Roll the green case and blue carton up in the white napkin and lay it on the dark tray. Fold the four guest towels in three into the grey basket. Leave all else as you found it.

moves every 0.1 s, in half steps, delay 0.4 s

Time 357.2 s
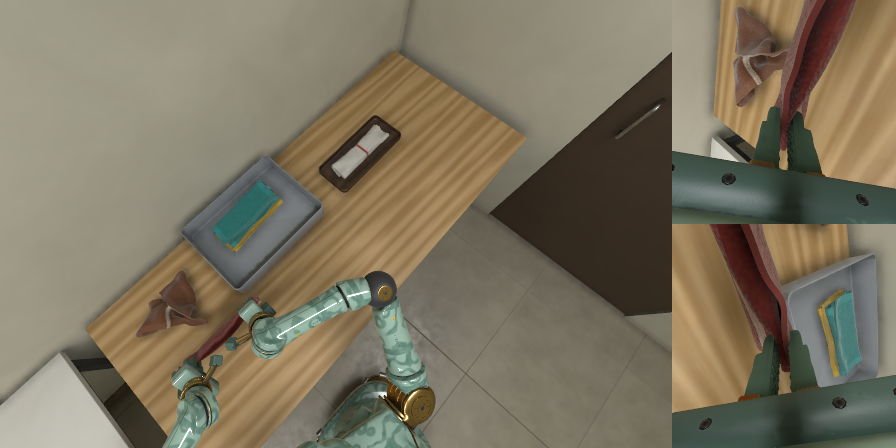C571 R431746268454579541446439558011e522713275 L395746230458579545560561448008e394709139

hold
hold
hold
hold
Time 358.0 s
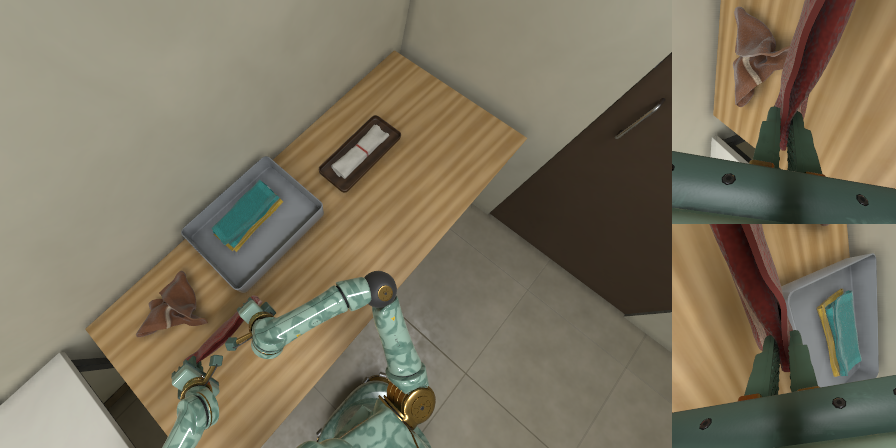C571 R431746268454579541446439558011e522713275 L395746230458579545560561448008e394709139

hold
B501498500
B502492500
B505484501
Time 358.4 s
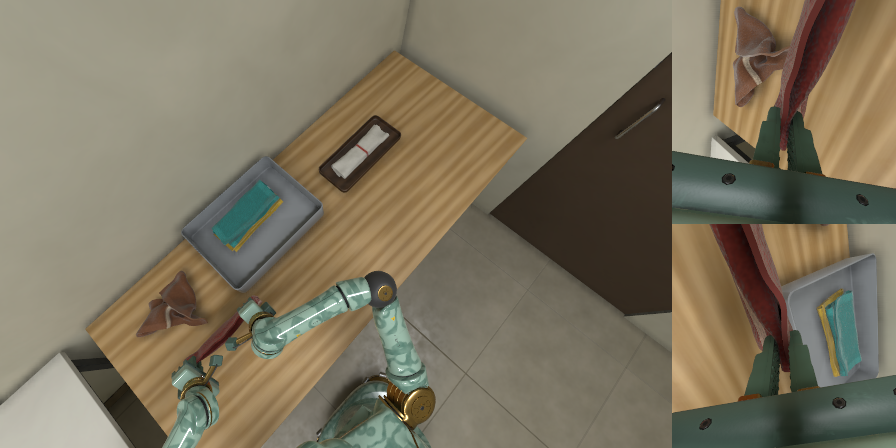C571 R431746268454579541446439558011e522713275 L395746230458579545560561448008e394709139

B508475501
B510467501
B512460501
B514454501
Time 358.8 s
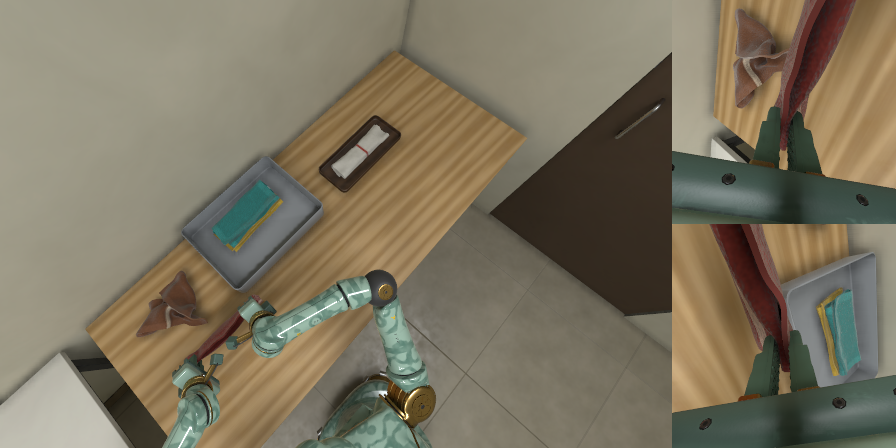C571 R432746269454579541446439558011e522713276 L396746232458579545560561449008e394709140

B515449502
B516446502
B517444502
B517444501
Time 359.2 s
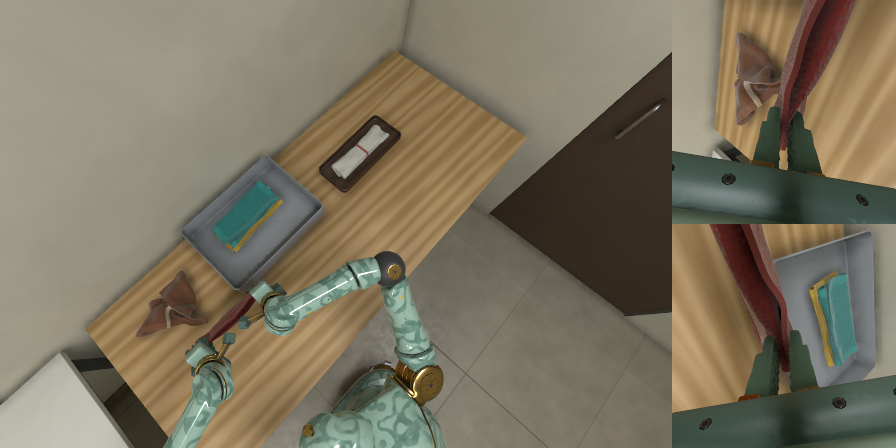C571 R439746283454579541446439558011e528713288 L403746245458579545560561449008e400709152

B516445502
B515448502
B515452501
B513457501
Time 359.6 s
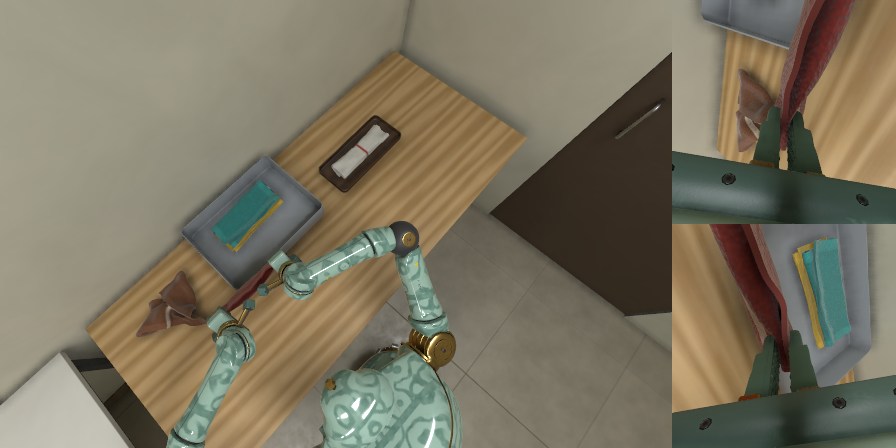C571 R449746304454579541446439557011e538713309 L414746266457579544560561449008e411709172

B511463501
R501498496 B509471501
B507479501
B504488500
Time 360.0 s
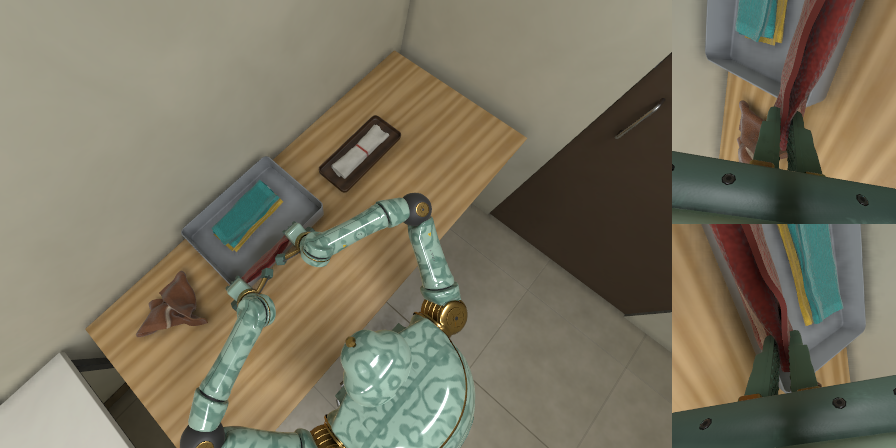C571 R459746323454579541446439557011e548713329 L423746285457579544560561449008e422709192

hold
hold
hold
hold
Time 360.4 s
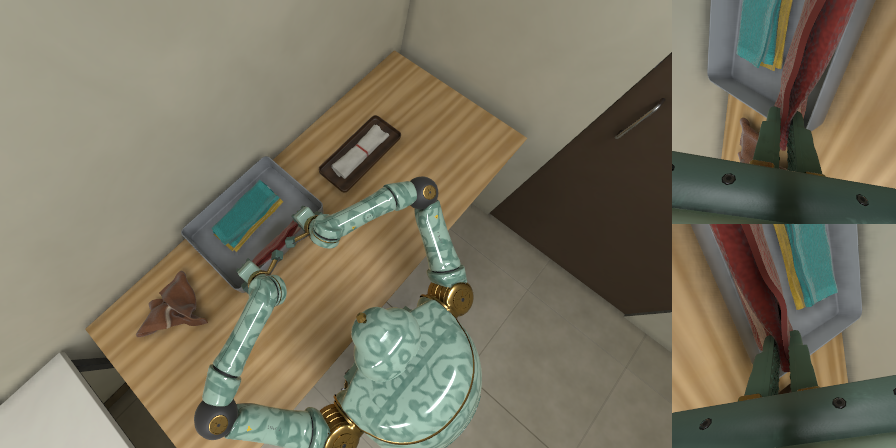C571 R464746334454579540445439557011e554713341 L428746296457579544561561449008e428709204

hold
hold
L501498498
hold
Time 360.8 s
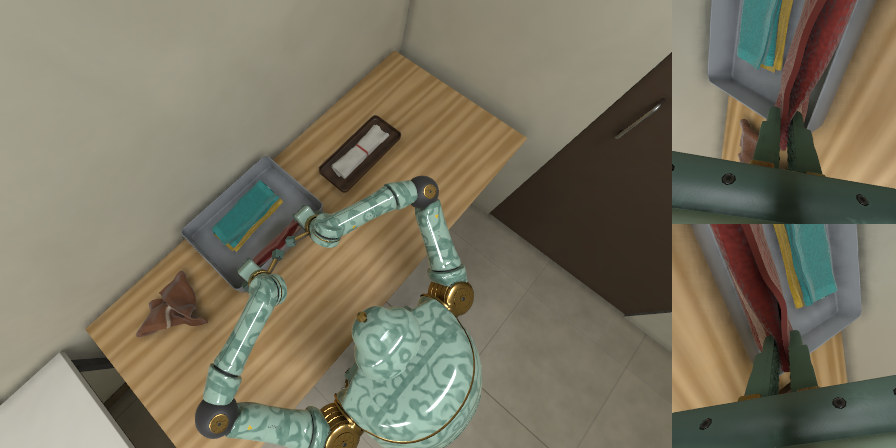C571 R464746334454579541445439557011e554713342 L429746296457579544561561449008e428709205

hold
hold
hold
hold
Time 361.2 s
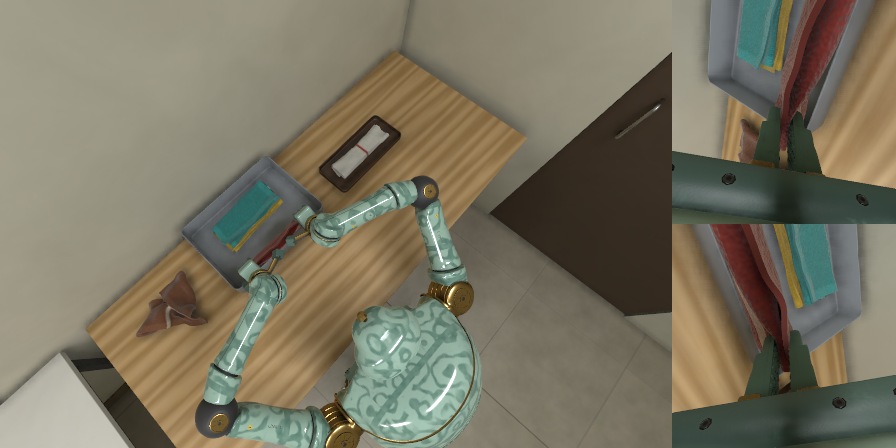C571 R464746334454579541445439557011e554713342 L429746296457579544561561449008e428709205

hold
hold
hold
hold
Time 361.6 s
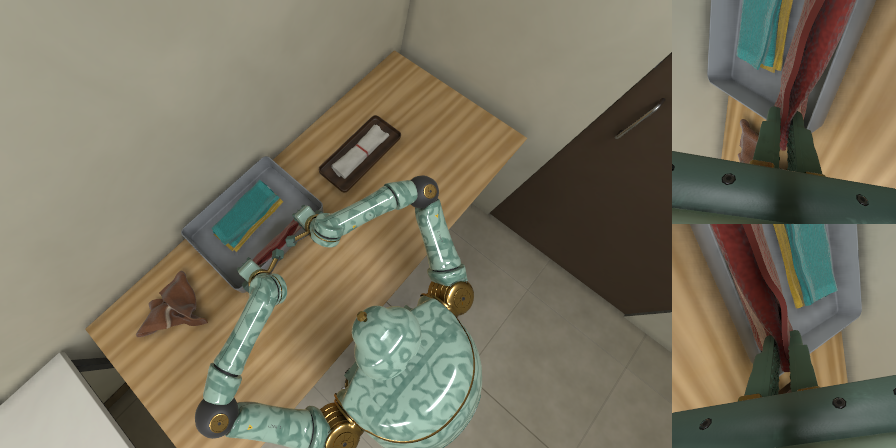C571 R464746334454579541445439557011e554713342 L429746296457579544561561449008e428709205

hold
hold
hold
R489500515 L489498515
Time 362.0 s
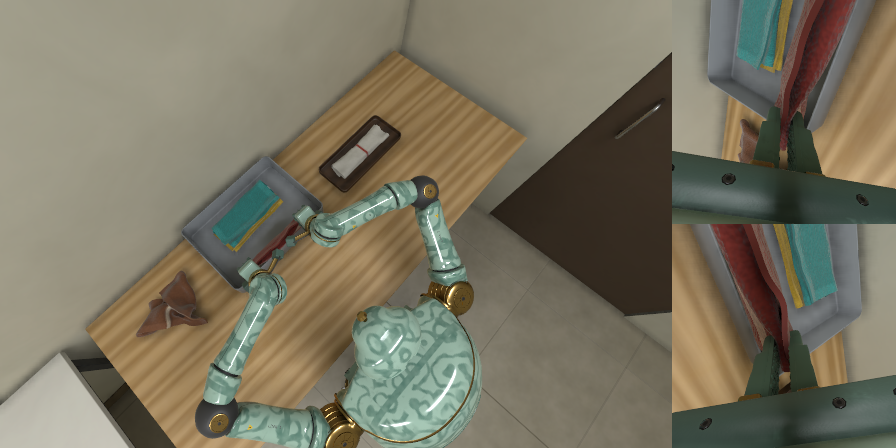C571 R464746334454579541445439557011e554713342 L429746296457579544561561449008e428709205

R475500532 L475500532
R461506548500502500500 L461506548501502503500
R454508557 L455510555501502503500
R455512555501502503500 L457512555502502501500
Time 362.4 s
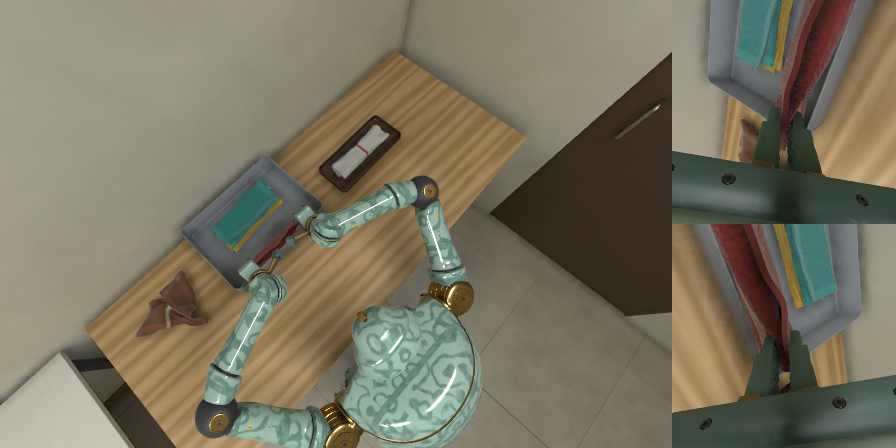C571 R464746334454579541445439557011e554713342 L428746296457579544561561449008e428709205

R458518551 L460516552
R464528547 L464528547
R467542544500500500500 L467542542
R472550535 L474548534500500500500
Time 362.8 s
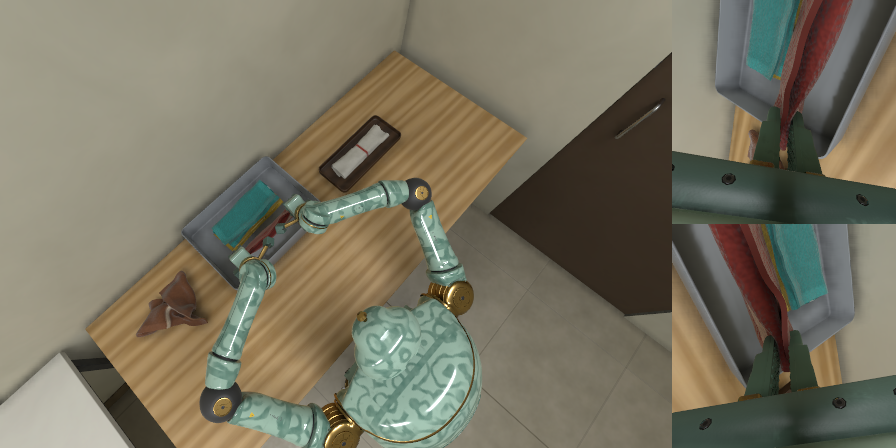C571 R455748345454579541446439558011e550715342 L420748306457579544560561448008e429711211

R479552525499500497500 L479550525498500499500
R487550513497500497500 L487550515497500497500
R494550506496500494500 L494550506496502494500
R500548500494498492500 L499548502494502494500
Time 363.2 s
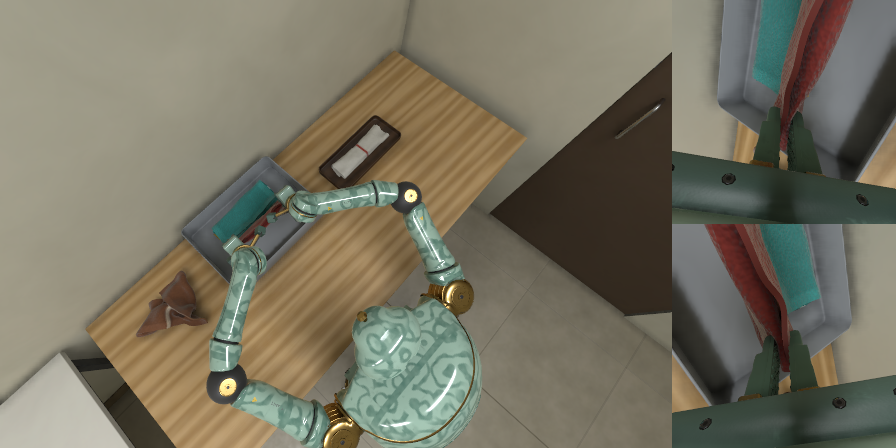C571 R448755355455579540446440559011e544721342 L412755316458579544560561448008e429717220

R504546495490498491500 L503546497490500491500
R512546489485500487500 L512544489487500487500
R518544485483500482500 L518542483485500482500
R521540480483500480500 L522540478481500481500
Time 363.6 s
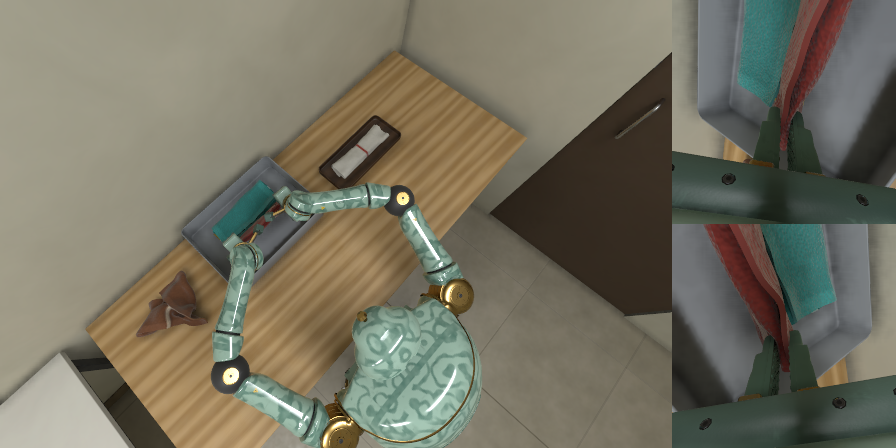C571 R445766357458582538444443560011e541727342 L410766319461582541562557446008e429723224

R524536478485500482500 L522536478481500481500
R523532480484500484500 L524534478485500482500
R521530482486500485500 L521532480486500485500
R520528479486500485500 L520528479485500487500
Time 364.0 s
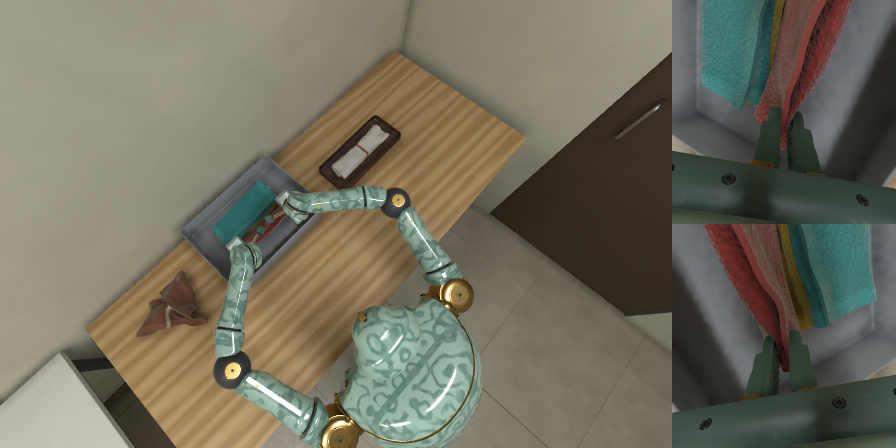C571 R447776355466590529438456565011e538731342 L412776317470589533567545441008e429727227

R521524480488500486500 L519526481485500487500
R518516485490500491500 L516520484489500488500
R512510489494500494500 L513512487492500491500
L507504492
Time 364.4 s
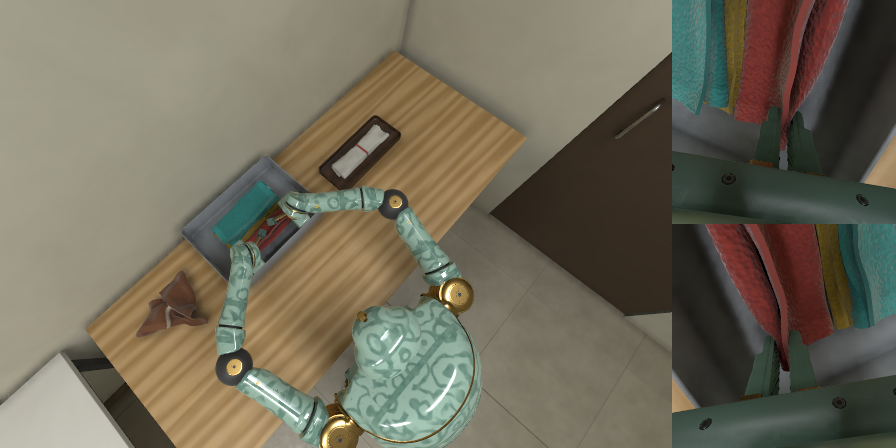C571 R451783351477595519434470569010e537733341 L416784313480595523571530436008e429729228

hold
R503500499
hold
hold
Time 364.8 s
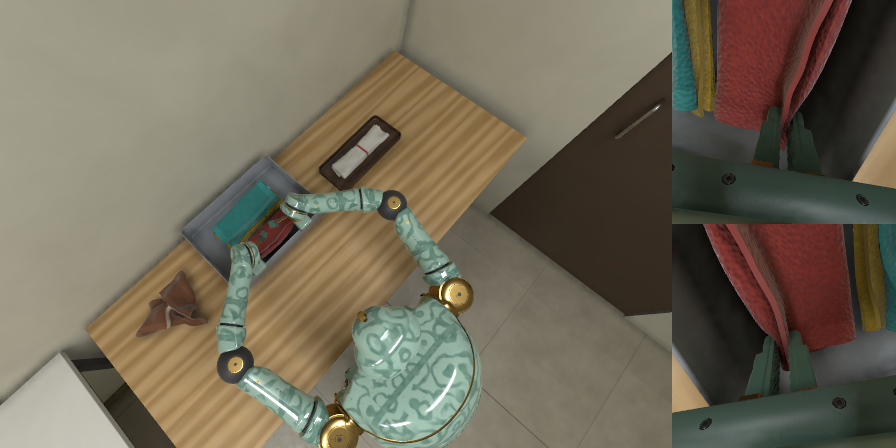C571 R454787348483598513433479571010e536734341 L419787310486598517573521435008e429731229

hold
R501498498497500497508 L503498499497500497510
R503498499494500494510 L503498499494500494508
R503498497494500494504 L503496499494500494500
R503496497494500494505 L503494497494500494508
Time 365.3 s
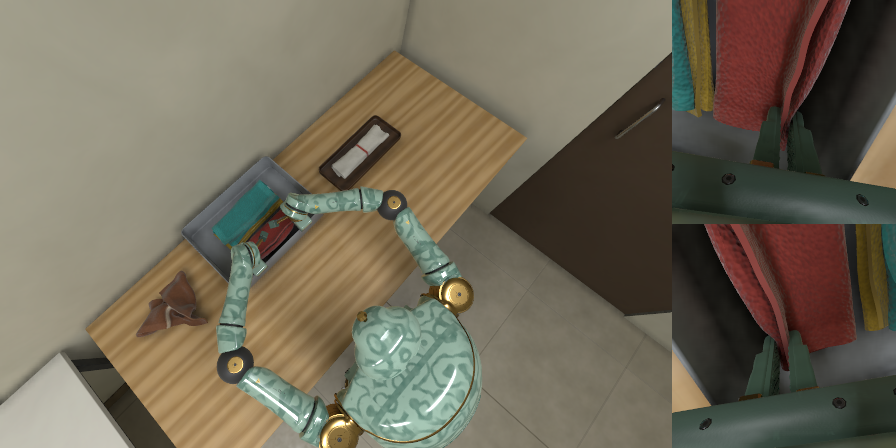C571 R454787348483598513433479571010e536734341 L419788310487598517573521435008e429731229

R503494497494500494500 L503492497494500494500
R503492497494500492508 L503494497494500492515
R503492497494500492500 L503492499494500494500
R504488495494500494508 L503490497492500493509
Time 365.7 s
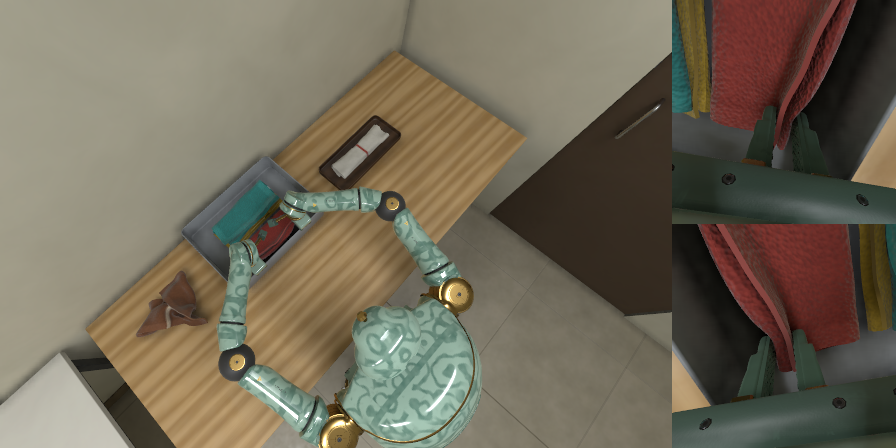C571 R455787348486599510432483571018e535734340 L419788310490599513573517434017e430731231

R505486497494500494500 L503486497492500493500
R505486497494500494500 L503486497494500494500
L501490498
R503496499499500497500
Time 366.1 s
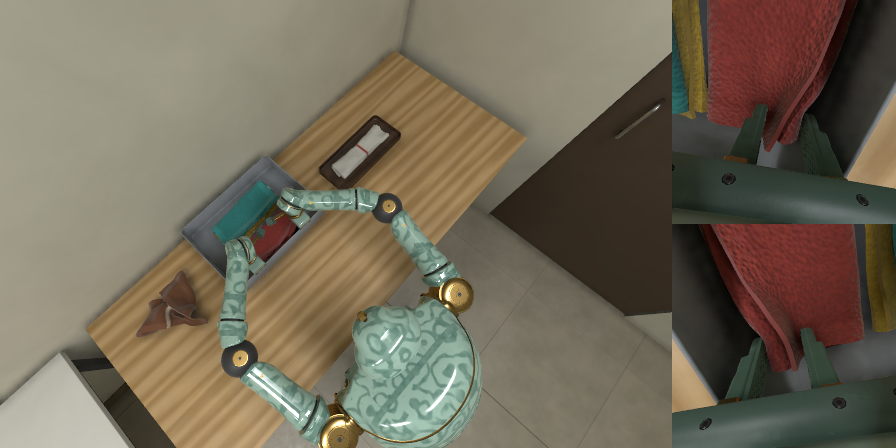C571 R455786347491600505431490572034e532733338 L420786309495599509574510433033e432731233

L503498499500500500500
R501498498
hold
hold
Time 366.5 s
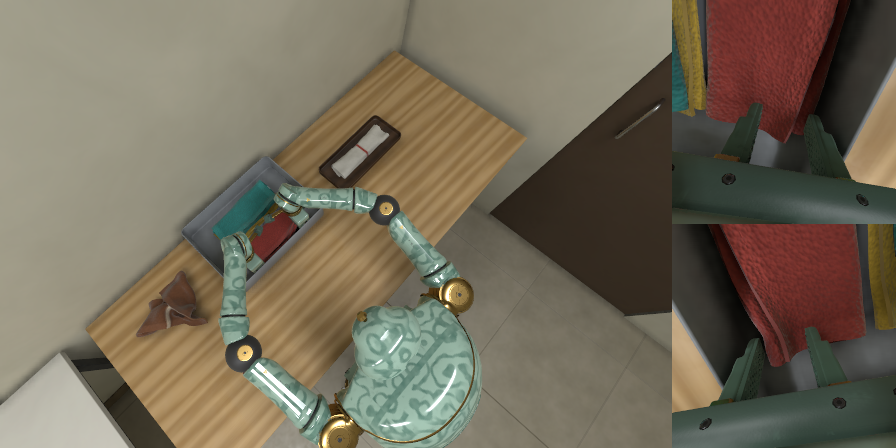C571 R456784347495600501431496572042e530732336 L420784309499600504574504433042e435730236

L500498500
R501494498 L500494500
R501488498 L501488498
R502480501 L501480498
R502472501 L503470499
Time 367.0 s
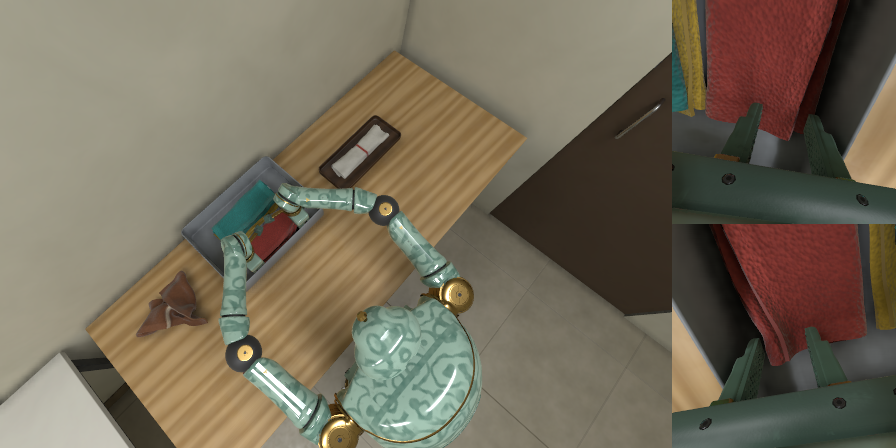C571 R456784347496600501431497572042e530732336 L420784309499600504574504433042e435730236

R501464498 L503462499
R501460498 L501458498
R503456499501500503500 L501454498
R503452497503500503500 L504450499503500503500
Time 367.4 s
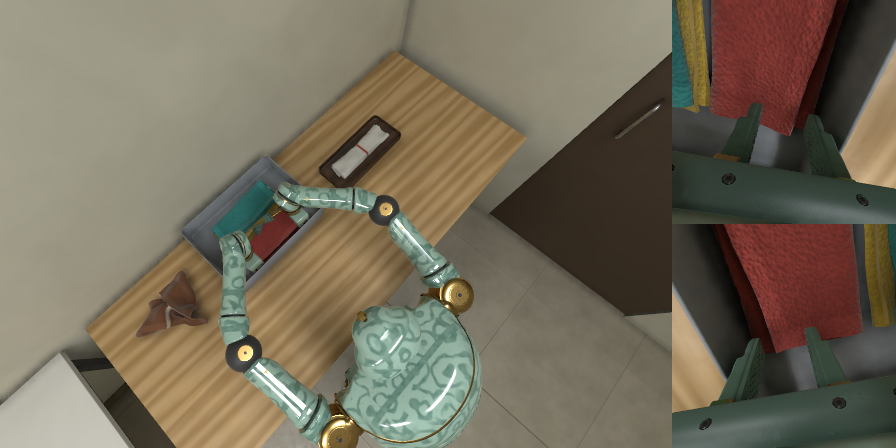C571 R456781347496600501431497572042e530731336 L420781309499600504574504433042e435729236

R506444496506500506500 L506444496506500506500
R509438490511500512500 L507440492511500512500
R509442490513500513500 L507444492511500512500
R509454492510500509500 L509454492510500509500
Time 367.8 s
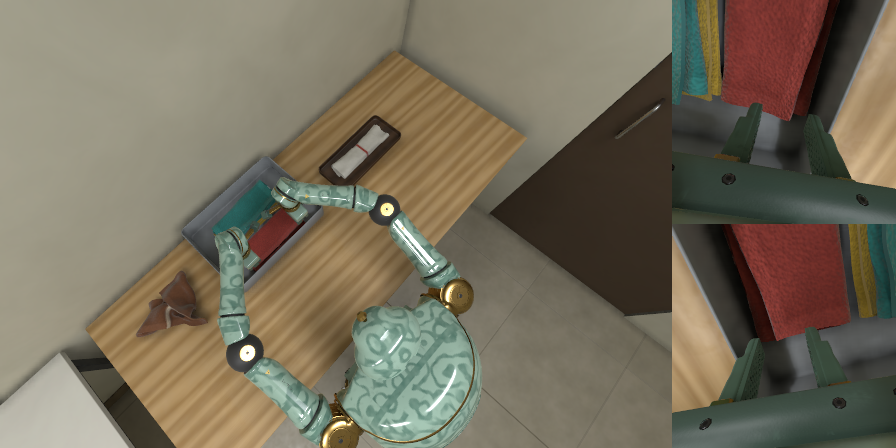C571 R456773347495600501431496572042e530727334 L420773309499600505574504433042e437724236

R504472495506500506500 L504472495506498506500
R503486499
hold
hold
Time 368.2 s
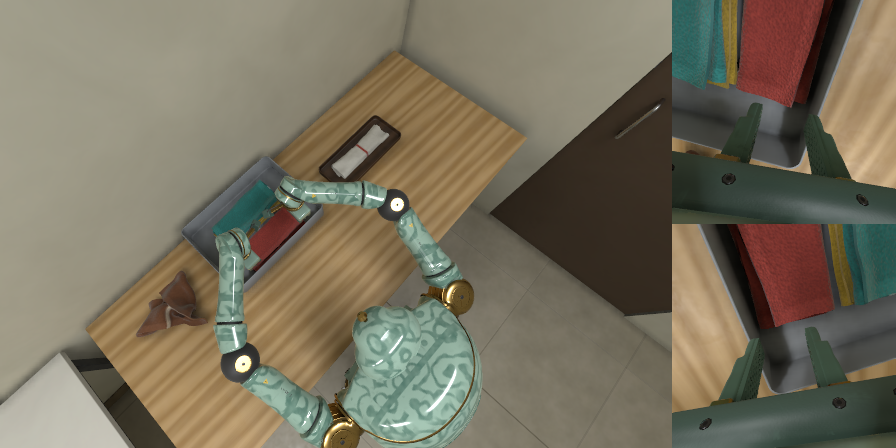C571 R458761345488599509431485571042e535720335 L422761308492599512573514433042e436717231

hold
B500503500
B500511500
B501523500
R497498495 B502536500
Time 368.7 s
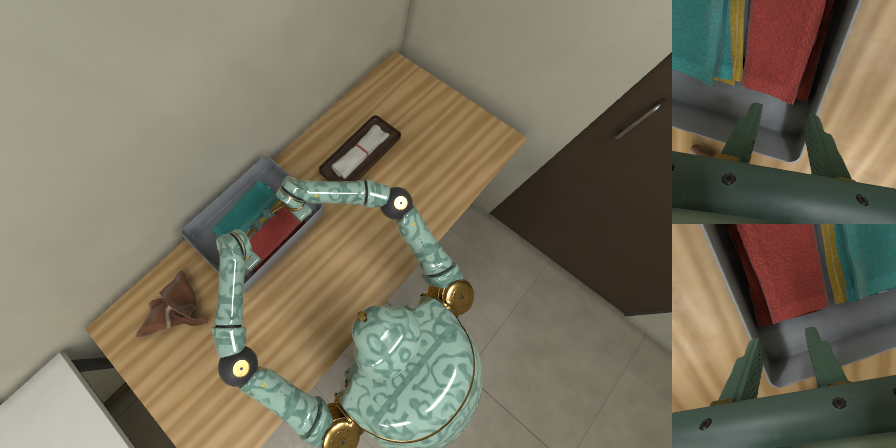C571 R458758345486598511432482571042e537718336 L422759307490599514574517434042e436715229

B502547500
B502556500
B503562500
B503566501
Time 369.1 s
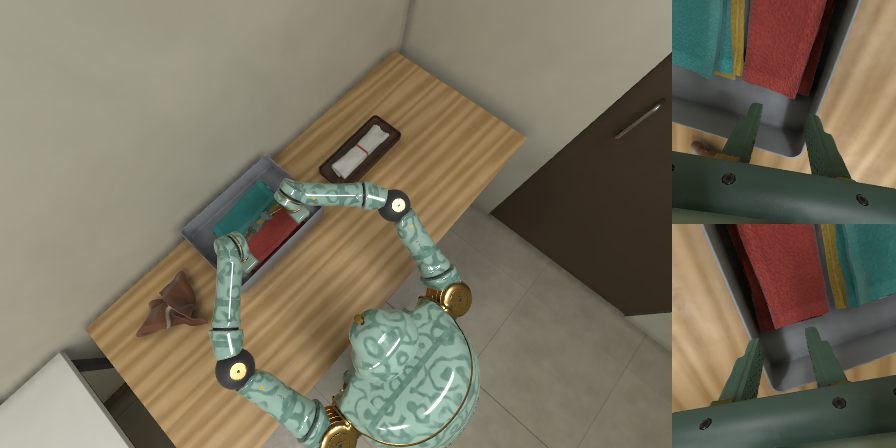C571 R455759342486598510432483571042e534718333 L419759305489599513574517434042e433715226

B503566501
B503565500
B503561500
B502555500
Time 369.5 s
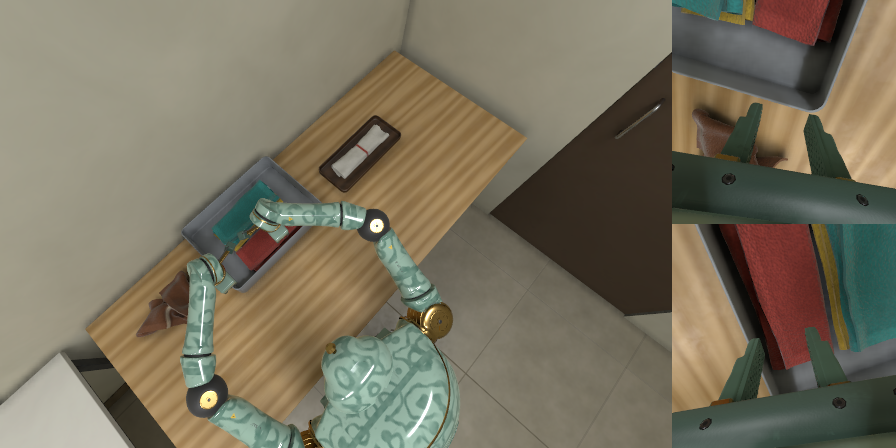C571 R438758326486598510432483571042e517718317 L402759289490599514574517434042e416715211

B502547500
B501536501
B501524501
B500511500
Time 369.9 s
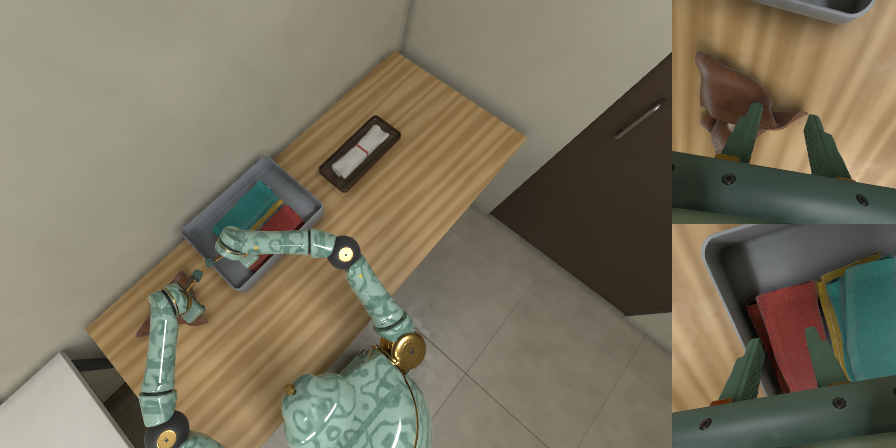C571 R418758307486598511432483571042e497718298 L382759269490599514574517435042e397715192

hold
hold
hold
hold
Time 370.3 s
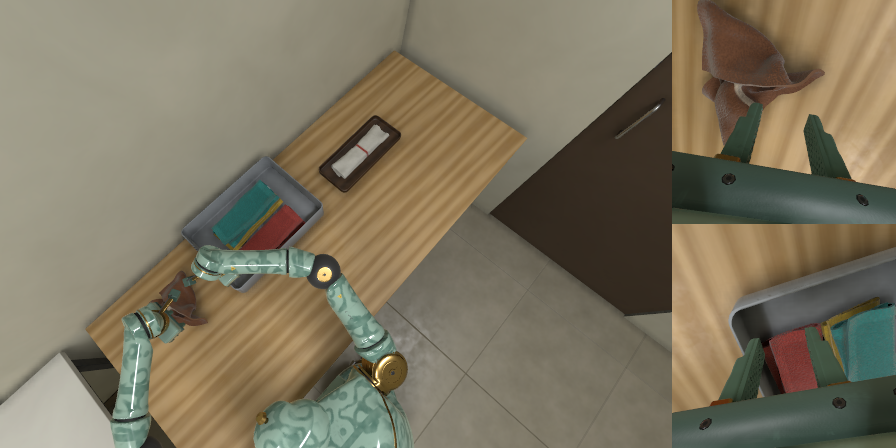C571 R406759295486598511431483571042e486718287 L370759258490599514574517435042e385715180

hold
hold
R501498492501508504500 L499494485501502496500
R499498485503516509500 L493492470500504494503
